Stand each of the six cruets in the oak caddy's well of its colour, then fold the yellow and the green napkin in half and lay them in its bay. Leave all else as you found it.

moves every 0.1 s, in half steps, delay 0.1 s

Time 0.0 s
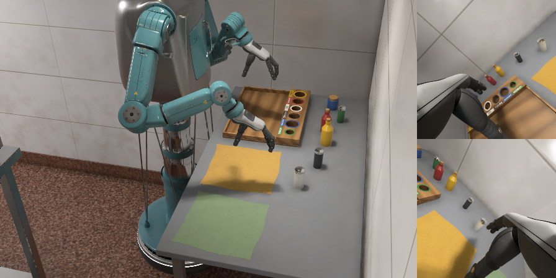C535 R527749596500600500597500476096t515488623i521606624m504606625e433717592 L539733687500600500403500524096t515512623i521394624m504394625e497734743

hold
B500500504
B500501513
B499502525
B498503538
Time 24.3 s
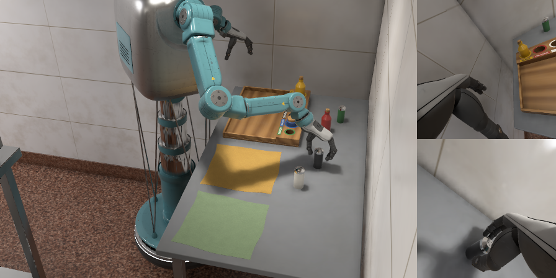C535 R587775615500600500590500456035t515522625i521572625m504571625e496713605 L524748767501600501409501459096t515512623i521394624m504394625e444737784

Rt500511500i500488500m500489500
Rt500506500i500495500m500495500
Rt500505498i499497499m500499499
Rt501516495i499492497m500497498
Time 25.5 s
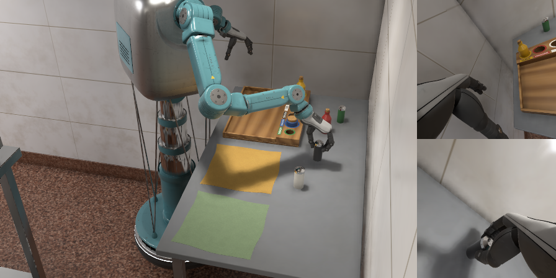C535 R586766623500600500593500462024t515527624i521566625m504566625e496711603 L524748767501600501409501459096t515512623i521394624m504394625e444737784

R486476599500484500500
R485480601502484502500
R485480603502486502500
R485480603500486500500
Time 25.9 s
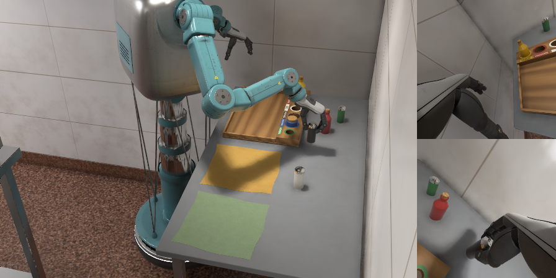C535 R583761643500600500596500473024t515527624i521566625m504565625e501714607 L524748767501600501409501459096t515512623i521394624m504394625e444737784

R485480601500486500500
R483482602502486500500
R483482602502486500500
R485482601500486500500
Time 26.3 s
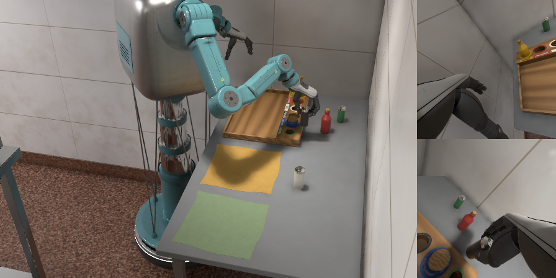C535 R580757665500600500598500482024t515527624i521566625m504565625e506721617 L524748767501600501409501459096t515512623i521394624m504394625e444737784

R486492599500484502500
R486510595500482502500e523522552
R489528574502484500500e512516538
R493540542502488500500
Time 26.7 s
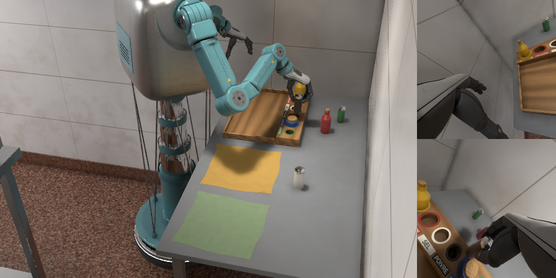C535 R576758686500600500600500495024t515527624i521566625m504565625e511725628 L524748767501600501409501459096t515512623i521394624m504394625e444737784

R497536515502492500500
R498518502
hold
R500500500
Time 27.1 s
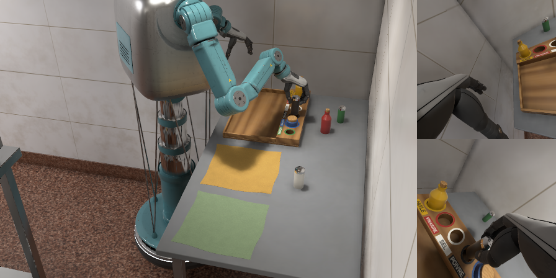C535 R576763688500600501600500499024t515527624i521566625m504565625e510726628 L524748767501600501409501459096t515512623i521394624m504394625e444737784

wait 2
R498502500
R496506499
R496508499
R500510498
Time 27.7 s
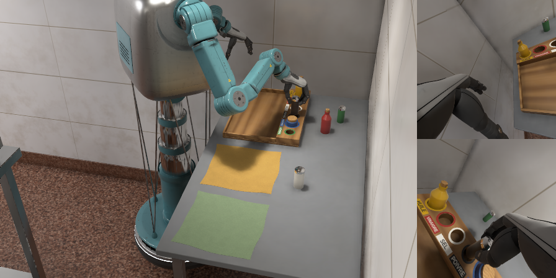C535 R576764688500600501600500499024t515527624i521566625m504565625e509726628 L524748767501600501409501459096t515512623i521394624m504394625e444737784

R500510500
R500512500
R500512500
R500512500
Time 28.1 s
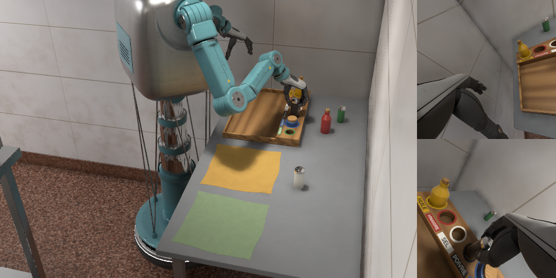C535 R576766688500600501600500498024t515527624i521566625m504565625e509727628 L524748767501600501409501459096t515512623i521394624m504394625e444737784

R500510500
R500510500
R500510500
R500512500
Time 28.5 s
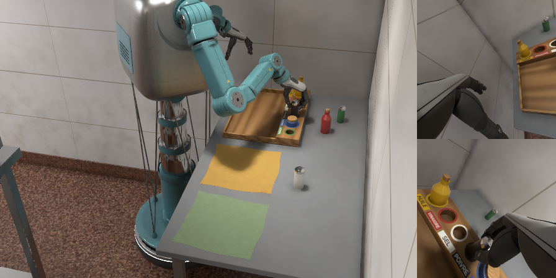C535 R576768688500600501600500498024t515527624i521566625m504565625e508727629 L524748767501600501409501459096t515512623i521394624m504394625e444737784

R500512500
R500510500
R500510500
R500512500498500500500
